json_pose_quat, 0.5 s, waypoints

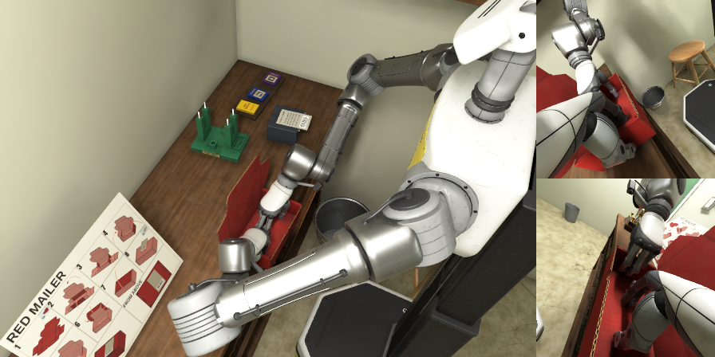R 442 8 839, 0 1 -100, 32 95 1, 50, tips 13 18 134, 25 84 136, 7 85 135, -11 43 72. L 435 141 850, 7 -5 -100, 1 100 -5, 21, tips 16 -33 133, 25 -70 135, 7 -70 135, -11 -44 66. Base. Camera 155 700 2014, 26 -56 -79, -90 -44 2
{"right": {"position": [0.442, 0.008, 0.839], "rotation": [0.001, 0.163, 0.987, 0.003], "gripper": 0.050, "thumb": [0.013, 0.018, 0.134], "index": [0.025, 0.084, 0.136], "middle": [0.007, 0.085, 0.135], "ring": [-0.011, 0.043, 0.072]}, "left": {"position": [0.435, 0.141, 0.850], "rotation": [0.035, 0.004, 0.999, -0.023], "gripper": 0.021, "thumb": [0.016, -0.033, 0.133], "index": [0.025, -0.070, 0.135], "middle": [0.007, -0.070, 0.135], "ring": [-0.011, -0.044, 0.066]}, "base": [0.000, 0.000, 0.000]}

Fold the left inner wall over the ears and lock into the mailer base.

{"right": {"position": [0.438, 0.006, 0.826], "rotation": [0.000, 0.160, 0.987, 0.004], "gripper": 0.051, "index": [0.026, 0.085, 0.135], "middle": [0.007, 0.084, 0.136], "ring": [-0.011, 0.043, 0.071]}, "left": {"position": [0.434, 0.138, 0.852], "rotation": [0.026, 0.004, 1.000, -0.005], "gripper": 0.005, "thumb": [0.016, -0.052, 0.127], "index": [0.025, -0.061, 0.133], "middle": [0.006, -0.060, 0.132], "ring": [-0.011, -0.045, 0.064]}}
